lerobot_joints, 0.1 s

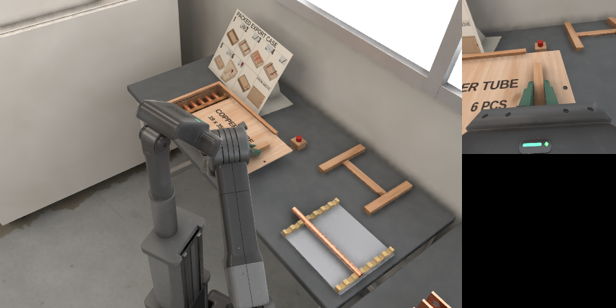R joints -130 55 79 -76 52 -58, -231 626 81, 37 74 -57, 89 -45 -1, 20. Torso joints 428. Base. Camera 215 -467 1225, -32 64 -70, 88 47 3
{"j1.pos": -130.5, "j2.pos": 54.5, "j3.pos": 79.1, "j4.pos": -76.1, "j5.pos": 51.5, "j6.pos": -57.9, "grip.pos": 18, "t1.pos": 427.6, "forward.pos": 0.0, "left.pos": 0.0, "turn_left.pos": 0.0}

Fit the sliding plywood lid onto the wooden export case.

{"j1.pos": -132.5, "j2.pos": 58.8, "j3.pos": 69.6, "j4.pos": -72.0, "j5.pos": 54.0, "j6.pos": -62.8, "grip.pos": 0, "t1.pos": 427.7, "forward.pos": 0.0, "left.pos": 0.0, "turn_left.pos": 0.0}
